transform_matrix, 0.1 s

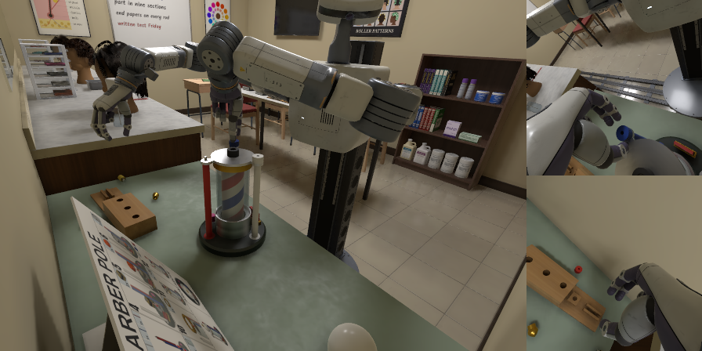R 631 -376 213, 0 0 -100, 100 3 0, 37, tips 15 21 124, 24 73 125, 6 73 125, -10 40 66, -21 39 60. L 480 -37 264, 0 0 -100, 74 67 0, 33, tips 15 -23 124, 23 -71 125, 6 -71 125, -10 -40 66, -21 -39 59. Base. Camera 932 446 470, -69 -58 -44, -66 75 5
right matrix: -0.031 1.000 0.000 0.631 1.000 0.031 -0.002 -0.376 -0.002 0.000 -1.000 0.213; gripper: 0.037; thumb: 0.015 0.021 0.124; index: 0.024 0.073 0.125; middle: 0.006 0.073 0.125; ring: -0.010 0.040 0.066; little: -0.021 0.039 0.060
left matrix: -0.671 0.741 0.000 0.480 0.741 0.671 -0.001 -0.037 -0.001 -0.001 -1.000 0.264; gripper: 0.033; thumb: 0.015 -0.023 0.124; index: 0.023 -0.071 0.125; middle: 0.006 -0.071 0.125; ring: -0.010 -0.040 0.066; little: -0.021 -0.039 0.059
base: 0.000 0.000 0.000

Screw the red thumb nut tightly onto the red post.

right matrix: -0.118 0.993 0.000 0.663 0.993 0.118 -0.002 -0.360 -0.002 0.000 -1.000 0.184; gripper: 0.038; thumb: 0.015 0.020 0.124
left matrix: -0.733 0.680 0.031 0.479 0.680 0.733 -0.008 0.006 -0.028 0.015 -1.000 0.282; gripper: 0.034; thumb: 0.016 -0.022 0.124
